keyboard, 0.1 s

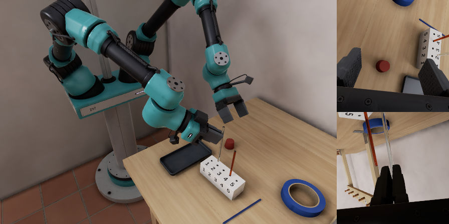R 124 434 470, 87 47 -11, 13 -1 99, 5. L 226 475 622, 35 66 -67, -73 -25 -63, 94. Camera 612, -2 58 81, 100 4 0

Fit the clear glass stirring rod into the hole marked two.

R> x5 L> a4 r2 w1 i1 l4
